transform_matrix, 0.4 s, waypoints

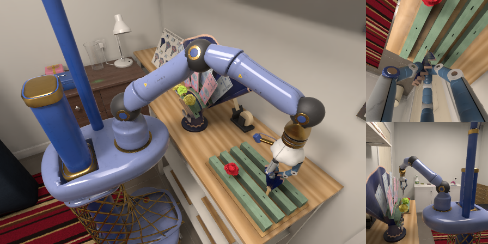R 435 -438 194, 0 1 -100, 100 0 0, 6, tips 0 -17 146, 6 5 145, -6 5 145. Base. Camera -6 -645 754, 34 68 -65, 89 -46 -2
matrix: -0.003 1.000 -0.003 0.435 1.000 0.003 0.006 -0.438 0.006 -0.003 -1.000 0.194; gripper: 0.006; thumb: 0.000 -0.017 0.146; index: 0.006 0.005 0.145; middle: -0.006 0.005 0.145
base: 0.000 0.000 0.000

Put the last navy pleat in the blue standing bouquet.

matrix: -0.008 1.000 0.008 0.431 0.998 0.008 0.062 -0.417 0.062 0.008 -0.998 0.213; gripper: 0.000; thumb: 0.000 -0.004 0.140; index: -0.006 -0.004 0.137; middle: 0.006 -0.005 0.137
